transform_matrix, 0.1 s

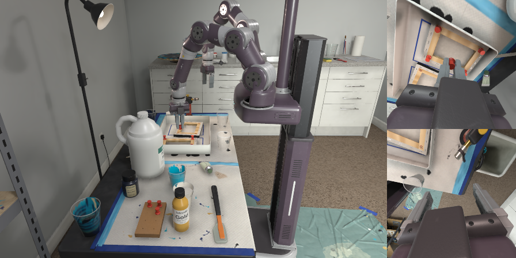R 321 -439 240, 1 -1 -100, 52 -86 1, 94. L 418 9 133, 1 0 -100, 93 37 1, 14. Base. Camera 152 1191 648, 15 -90 -41, -99 -15 -2
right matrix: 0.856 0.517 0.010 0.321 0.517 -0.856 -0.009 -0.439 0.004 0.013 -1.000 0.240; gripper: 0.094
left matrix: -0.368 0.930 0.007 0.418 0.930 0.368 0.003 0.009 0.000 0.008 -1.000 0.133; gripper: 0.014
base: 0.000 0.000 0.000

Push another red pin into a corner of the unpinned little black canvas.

right matrix: 0.856 0.517 0.010 0.321 0.517 -0.856 -0.007 -0.439 0.004 0.011 -1.000 0.240
left matrix: -0.260 0.965 0.014 0.434 0.966 0.260 -0.005 -0.043 -0.009 0.012 -1.000 0.120; gripper: 0.000
